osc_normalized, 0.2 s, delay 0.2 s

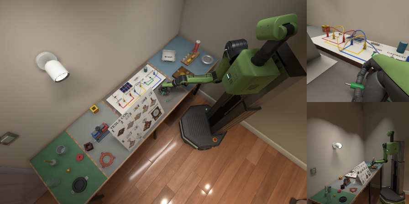R 490 -167 26, 30 37 -88, 83 -56 5, 0, tips 17 35 105, 21 56 107, 7 44 63, -10 42 56. Base. Camera 655 489 1238, -6 -43 -90, -99 10 1

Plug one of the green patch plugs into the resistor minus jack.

[0.060, -0.060, 0.066, -0.173, -0.060, 0.124, 0.99, 0.000, 0.000, 0.000, 0.000, 0.000, 0.000, 0.000, 0.000, 0.000, 0.000, 0.000, 0.000, 0.000, 0.000, 0.000]
